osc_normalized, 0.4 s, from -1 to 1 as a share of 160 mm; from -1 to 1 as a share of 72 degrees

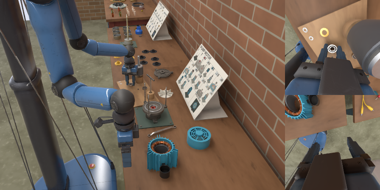R 307 -468 225, 0 0 -100, -6 -100 0, 94. L 396 334 36, 0 0 -100, 94 -33 0, 31. Base. Camera 284 -1138 906, 11 83 -55, 99 -14 -2

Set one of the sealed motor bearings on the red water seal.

[0.000, 0.000, 0.000, 0.000, 0.000, 0.000, -1.00, -0.005, -0.263, 0.249, 0.000, 0.000, 0.000, 0.54, 0.000, 0.000, 0.000]
